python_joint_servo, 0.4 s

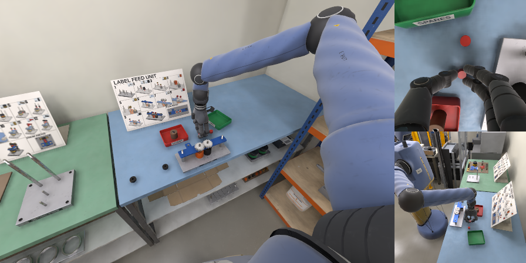R joints 106 39 -123 104 -65 6 -34, 756 -254 24, 0 0 -100, -99 -13 0, 10, tips 0 -17 176, 15 16 178, -15 16 178. Torso joints 703. Base. Camera 135 -32 673, 68 -22 -70, -32 -95 0
arm.servo_j([1.845, 0.676, -2.152, 1.812, -1.129, 0.110, -0.600])
arm.gripper.move(0.010)
arm.move_thumb(0.000, -0.017, 0.176)
arm.move_index(0.015, 0.016, 0.178)
arm.move_middle(-0.015, 0.016, 0.178)
torso.move(0.703)
base.move(0.000, 0.000, 0.000)

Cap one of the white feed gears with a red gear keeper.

arm.servo_j([1.868, 0.681, -2.141, 1.826, -1.150, 0.126, -0.593])
arm.gripper.move(0.000)
arm.move_thumb(0.000, -0.013, 0.174)
arm.move_index(0.015, 0.011, 0.176)
arm.move_middle(-0.015, 0.013, 0.177)
